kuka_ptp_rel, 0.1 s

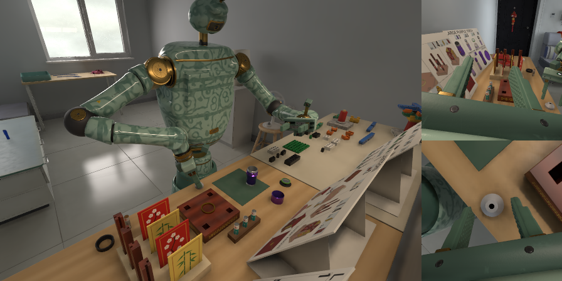R joints 30 71 -62 136 -149 67 -17, 306 -224 35, 16 32 -93, 88 -47 0, 53. L joints 39 31 -36 93 -63 55 -107, 516 44 252, 16 -98 12, -96 -18 -19, 52. Torso joints 317. Base. Camera 824 -609 533, -67 59 -45, 66 76 1

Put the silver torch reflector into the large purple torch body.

R: PTP_REL {A1 -0.16, A2 -0.81, A3 -0.25, A4 -0.85, A5 -0.46, A6 -0.12, A7 -0.11}
L: PTP_REL {A1 0.01, A2 -0.02, A3 0.00, A4 -0.06, A5 0.01, A6 0.03, A7 -0.03}
